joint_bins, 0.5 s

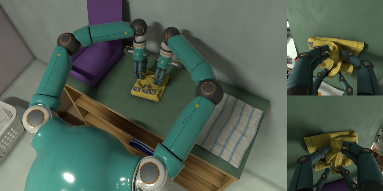R joints 134 46 -88 71 124 -97 -129, 536 -58 906, -29 8 -95, -96 -7 29, 30, tips 0 -24 145, 12 23 146, -12 23 146. L joints 135 46 -89 72 -54 92 59, 537 38 906, -27 -13 -95, 96 6 -28, 30, tips 0 24 146, 12 -23 147, -12 -23 147. Torso joints 324. Base. Camera -59 -319 1758, 47 29 -83, 44 -90 -6

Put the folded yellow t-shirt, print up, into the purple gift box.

133 148 129 174 110 154 150 62 128 128 128 128 128 128 128 128 128 140 143 121 171 111 101 150 62 128 128 128 128 128 128 128 128 128 128 128 128 128
